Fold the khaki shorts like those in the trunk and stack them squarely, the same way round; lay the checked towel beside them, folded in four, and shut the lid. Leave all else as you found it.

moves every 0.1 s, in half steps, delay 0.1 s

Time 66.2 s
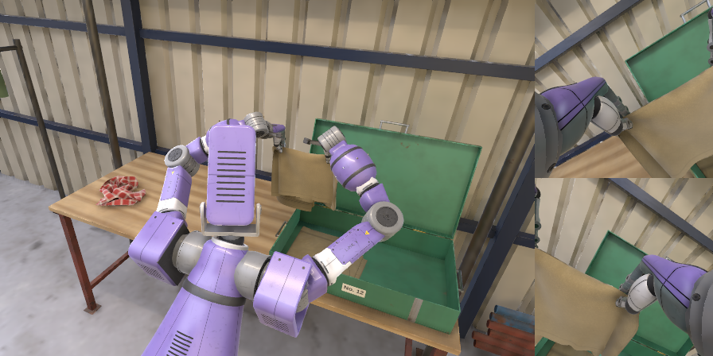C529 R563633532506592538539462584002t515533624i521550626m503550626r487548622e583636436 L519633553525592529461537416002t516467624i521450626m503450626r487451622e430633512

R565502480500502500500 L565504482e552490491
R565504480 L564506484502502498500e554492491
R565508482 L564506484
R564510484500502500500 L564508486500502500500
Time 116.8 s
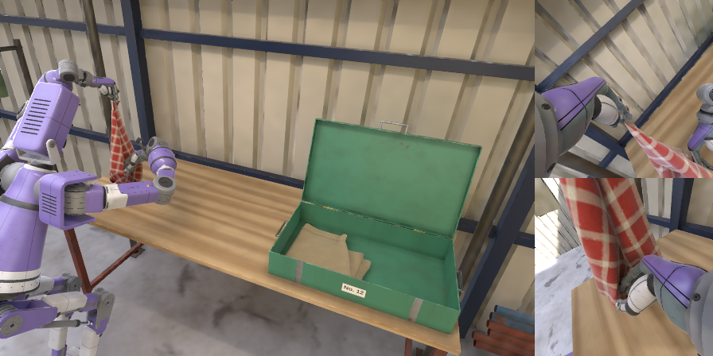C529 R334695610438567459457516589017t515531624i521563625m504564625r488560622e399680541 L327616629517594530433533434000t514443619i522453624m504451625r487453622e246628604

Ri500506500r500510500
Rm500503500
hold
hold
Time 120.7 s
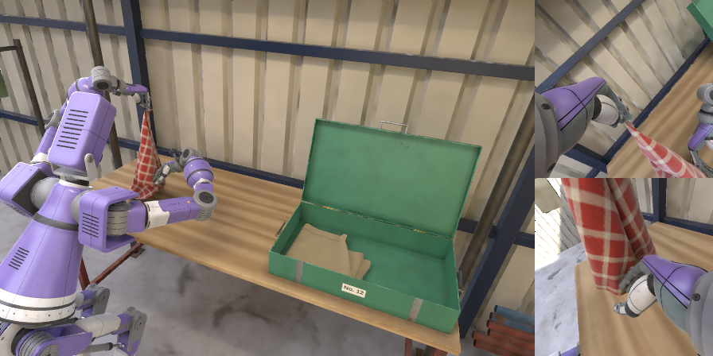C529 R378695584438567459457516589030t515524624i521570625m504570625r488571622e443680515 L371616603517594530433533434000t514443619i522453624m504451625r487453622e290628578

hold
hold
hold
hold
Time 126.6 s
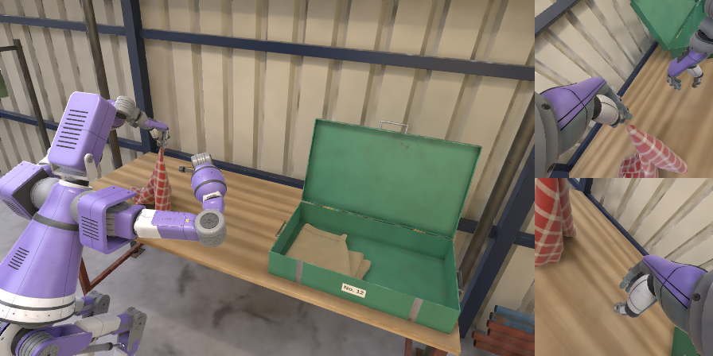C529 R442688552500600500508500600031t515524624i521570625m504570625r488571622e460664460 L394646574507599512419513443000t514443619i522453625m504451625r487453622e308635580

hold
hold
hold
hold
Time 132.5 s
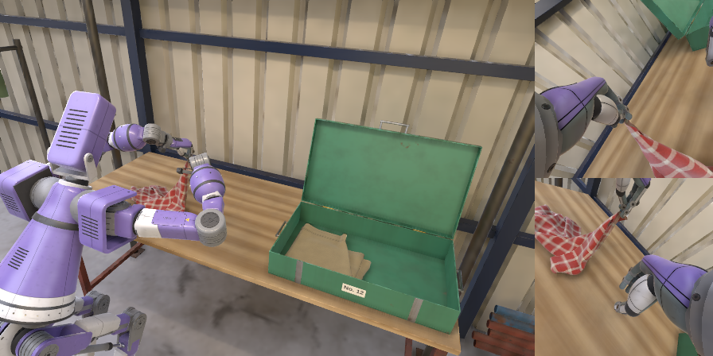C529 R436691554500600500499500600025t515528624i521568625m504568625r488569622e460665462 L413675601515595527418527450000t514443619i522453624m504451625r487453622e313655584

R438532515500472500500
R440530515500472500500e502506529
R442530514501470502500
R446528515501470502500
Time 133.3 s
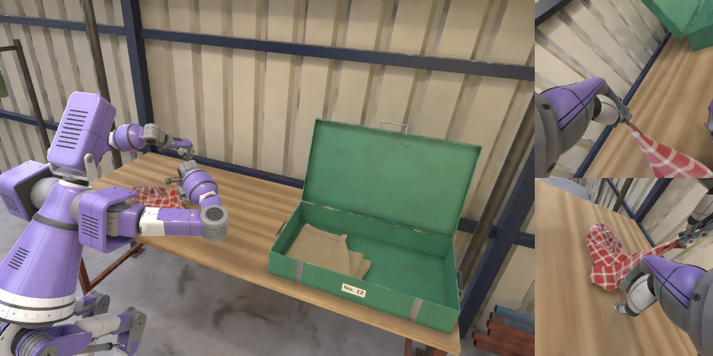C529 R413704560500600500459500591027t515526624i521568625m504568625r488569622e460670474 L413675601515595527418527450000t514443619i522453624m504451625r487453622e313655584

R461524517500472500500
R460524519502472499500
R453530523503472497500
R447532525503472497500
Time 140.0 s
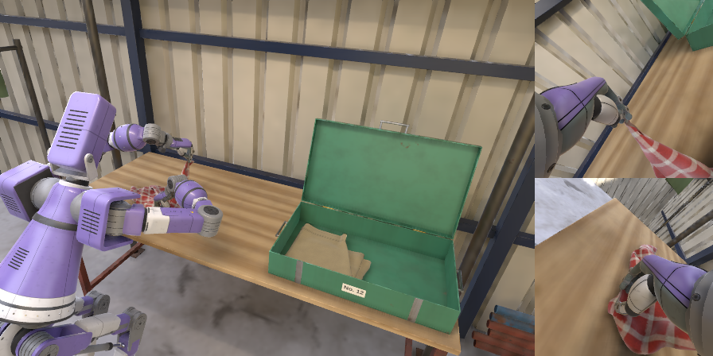C529 R387731572504600506413500550027t515526624i521568625m504568625r488569622e451686500 L413675601515595527418527450000t514443619i522453624m504451625r487453622e313655584

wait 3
R500510500
R500516500
R500512500
R500506500
hold
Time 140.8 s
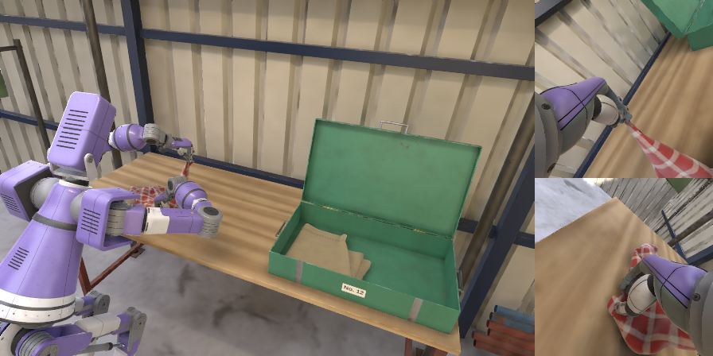C529 R387732572504600506413500550027t515526624i521568625m504568625r488569622e450687499 L413675601515595527418527450000t514443619i522453624m504451625r487453622e313655584

hold
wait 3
Rt500502500i500499500m500498500r500498500
Rt500505500i500496500m500495500r500494500
Rm500495500
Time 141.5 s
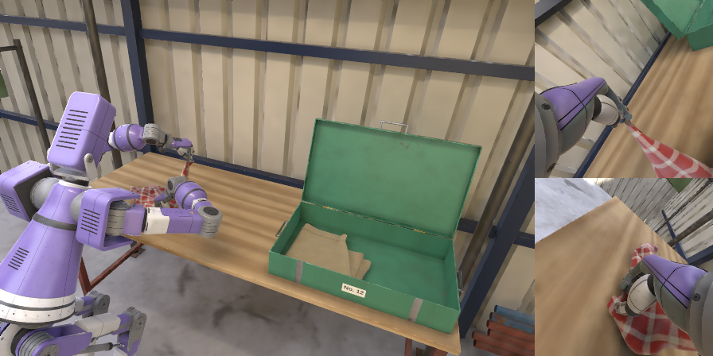C529 R387732572504600506413500550026t515526624i521567625m504567625r488568622e450687500 L413675601515595527418527450000t514443619i522453624m504451625r487453622e313655584

Rt500505500i500496500m500495500r500494500
Rt500505500i500496500m500495500r500494500
Rt500505500i500496500m500495500r500494500
Rt501506500i500496500m500494500r500494500
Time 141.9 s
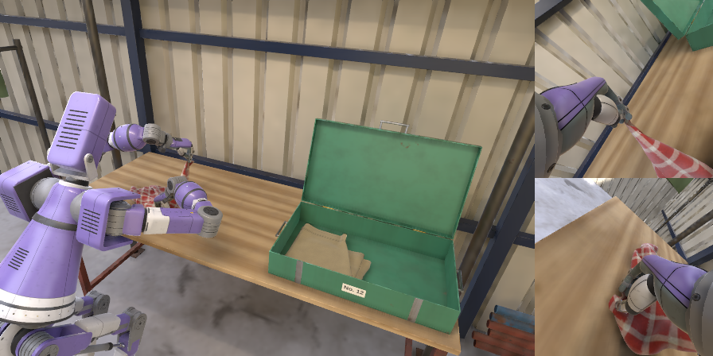C529 R387732572504600506413500550016t514530625i521562625m504560626r488560622e450687500 L413675601515595527418527450000t514443619i522453624m504451625r487453622e313655584

Rt501507499i500496500m500494499r500494500
Rt501507499i500495500m500494499r500494500
Rt501507500i500495500m500494500r500494499
Ri500495500r500494499
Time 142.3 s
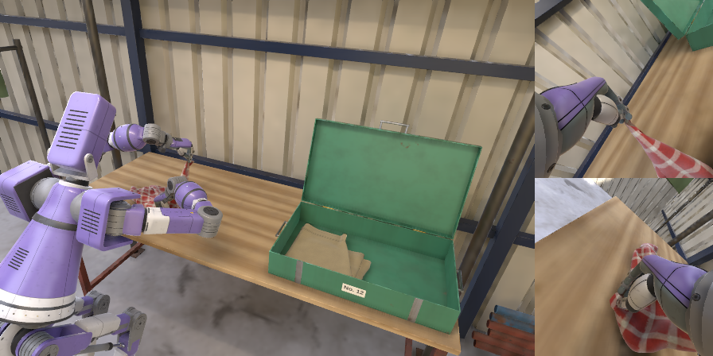C529 R387732572504600506413500550005t514535624i521556625m504553625r488552622e450687500 L413675601515595527418527450000t514443619i522453624m504451625r487453622e313655584

Rt501501500i500495500m500495500
Ri500494499m500495499 L501500502
Ri500493499
Rt501509498i500496499
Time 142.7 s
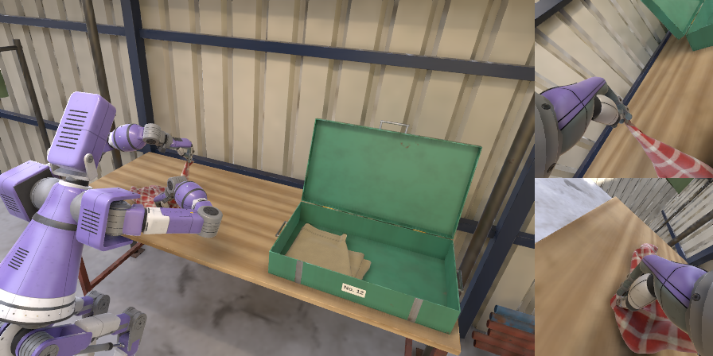C529 R386732572504600506413500550001t514534625i521552626m504549626r488548621e450687500 L413675601515595527418527450000t514443619i522453624m504451625r487453622e313655584

Rt503526491i499488495m501494496
Rt506539481i498480490m501490494
Rt507544474i497476486m501488492
Rt507537477i497477487
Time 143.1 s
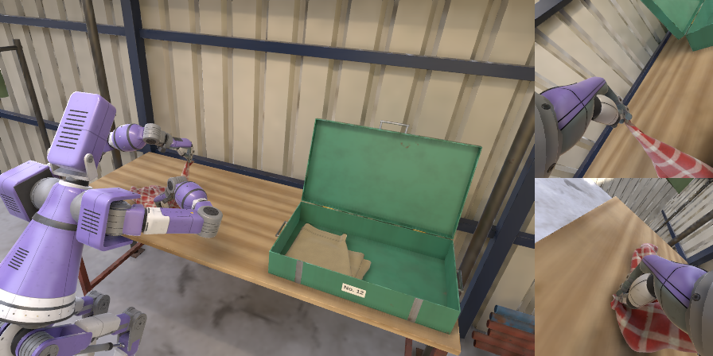C529 R387733572504600506413500550000t514546622i521549625m506547624r488547621e450687499 L413674601515595527418527450000t514443619i522453624m504451625r487453622e313655584

Rt507533479
hold
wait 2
R501492498 L493498504
R505482496 L486496508
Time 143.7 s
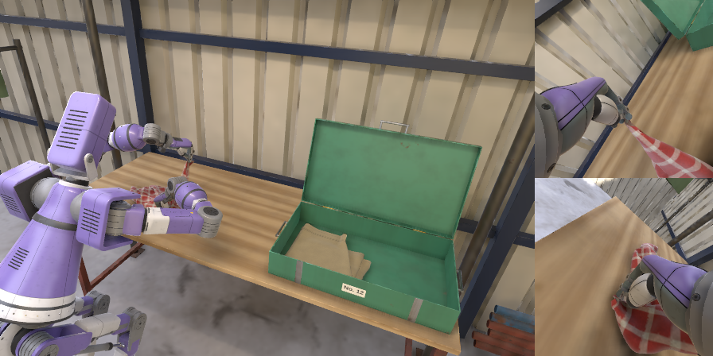C529 R387733572503600506413500550000t514547622i521549625m505547624r488547621e450687499 L413674601515595527418527450000t514443619i522453624m504451625r487453622e313655584

R510470497e508476498 L480494512
R515462496e511474493 L477492513
R519462495498504501500 L478492512
R519464495499508502500 L482494509
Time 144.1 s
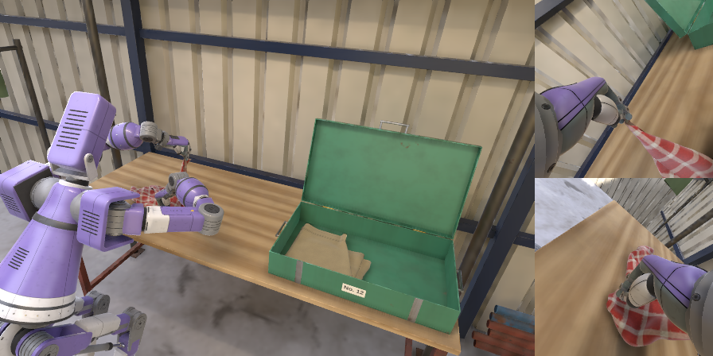C529 R389726571504600506413500550000t514547622i522549625m505547624r488547621e452683498 L409673604515595527418527450000t514443619i522453624m504451625r487453622e309655585

R523466494499514502500 L484496509
R527468493497520503500m500491494r500503500 L484496509
R529468494495522504500 L486496508
R533470493497520503500t505526485i498483491m500493496 L488496508
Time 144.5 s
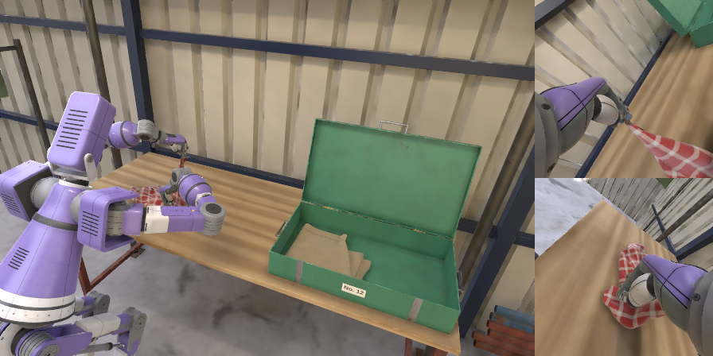C529 R394718569502600504420499560000t514548622i522549625m505548624r488549621e454680494 L405672606515595527418527450000t514443619i522453624m504451625r487453622e306655586

R533472493496518501500t504518490i498488494m499496497 L489496507
R535472492496518501500t502510494i500492497m498498499 L491496507
R533472493499518502500t501501498i501496499m499501501 L491496505
R531476492499516502500t500494501i501500501m499503502 L491496505e490494501
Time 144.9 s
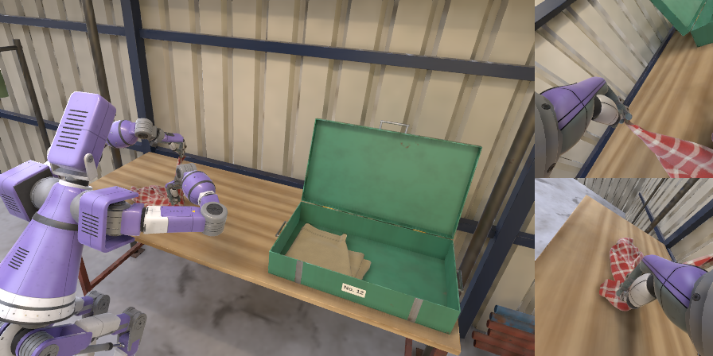C529 R402712568501600501429500571000t514548621i523550625m503548624r488550621e457676489 L403671607515595527418527450000t514443619i522453624m504451625r487453622e304655586

R526480495498512501500e506484484 L493498504e490492501
R518486497498508501500 L495500504
R510494499t500498500
R504500499
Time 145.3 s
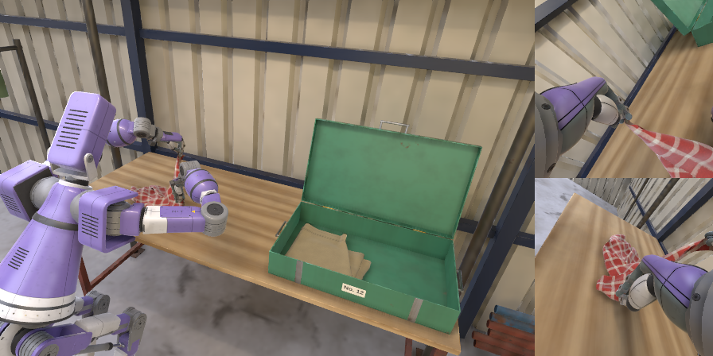C529 R407708566500600500435500576000t513542622i522549625m502551626r488550621e458673485 L401671608515595527418527450000t514443619i522453624m504451625r487453622e302654586

Rt501500500m501499500 L500500500
hold
Rm501499499
Ri500501500
R498500501500498500500r500501500
R490504503500492500500t501496501i501506502m500504501r500506501
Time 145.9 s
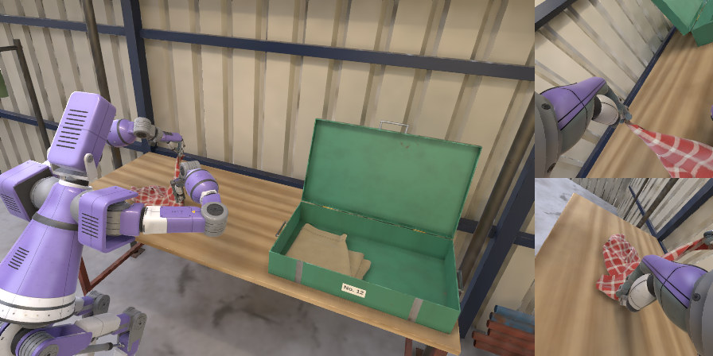C529 R407708566500600500435500576000t512541622i522548625m503551625r488550621e458673485 L401671608515595527418527450000t514443619i522453624m504451625r487453622e302654586

R481510507500486500500t501487502i501516503m500509500r500513501
R470516512499478498500t501481502i501522502m500520501r500515500
R462520514501470498500t501485501i500518500m500517500
R462520513502466499500i499511498r500509500
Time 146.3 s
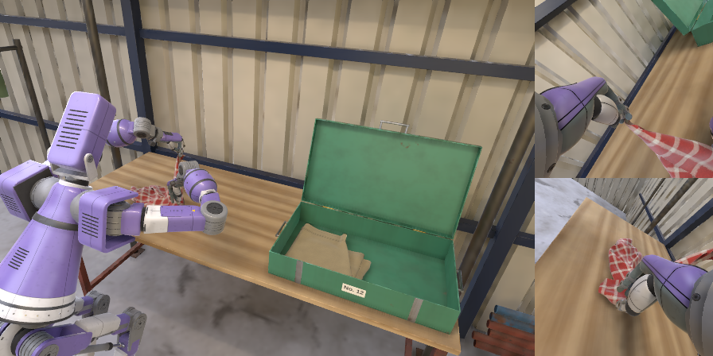C529 R402711568501600500426500567023t513527624i523564628m503565626r488564622e457675489 L401671608515595527418527450000t514443619i522453624m504451625r487453622e302654586

R464520512502466499500r500506500
R470520510501466498500i499501499
R474520509501468498500t501500500m501500499
R479520508502468499500i499499499
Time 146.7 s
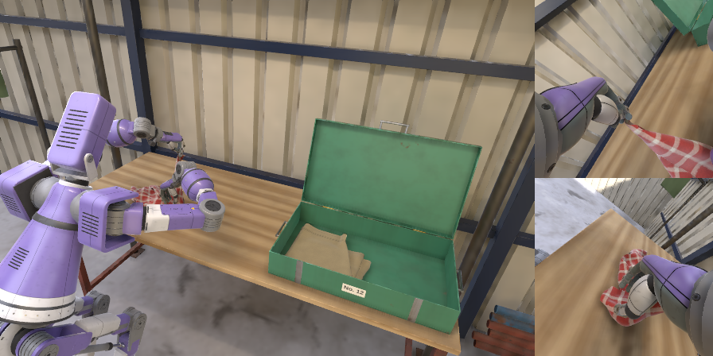C529 R394716571502600502410501543034t514522624i522571626m504571626r488571622e452679500 L401671608515595527418527450000t514443619i522453624m504451625r487453622e302654586

R482522509502472499500
R484530509500484500500e489508520
R484538509500494500500
R489532507
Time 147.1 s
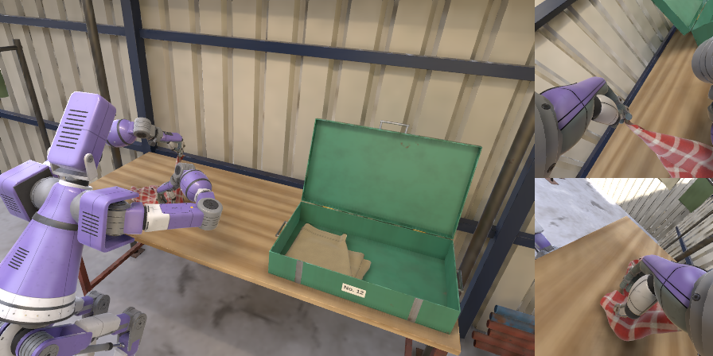C529 R391721573501600502405500530033t515522624i521570625m504571625r488571622e450681503 L401671608515595527418527450000t514443619i522453624m504451625r487453622e302654586

R495522504
R496512501
hold
hold
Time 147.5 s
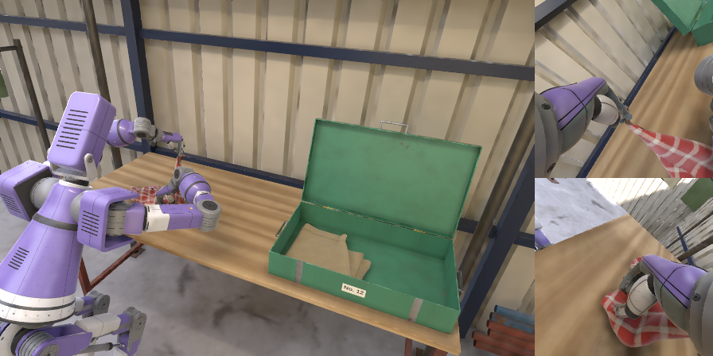C529 R389725574501600503405500530033t515522624i521570625m504571625r488571622e449684504 L401671608515595527418527450000t514443619i522453624m504451625r487453622e302654586

hold
R502510499
R502522499
R500526500
R498524501
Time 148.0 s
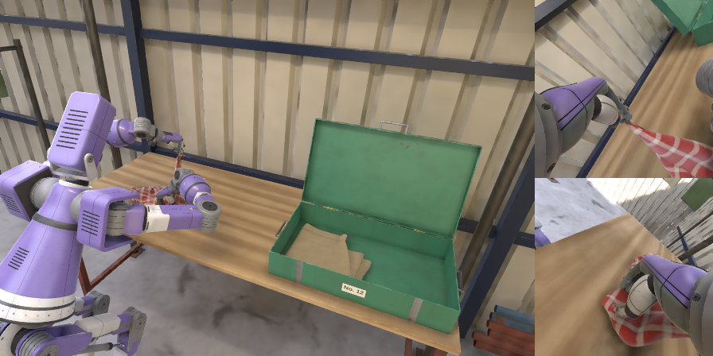C529 R390727573501600503405500530033t515522624i521570625m504571625r488571622e449685504 L401671608515595527418527450000t514443619i522453624m504451625r487453622e302654586

R500514500
Rt500503500i500499500r500496500
Rt501508499i500496499m500498500r500495500
Rt501512498i500493499m500497499
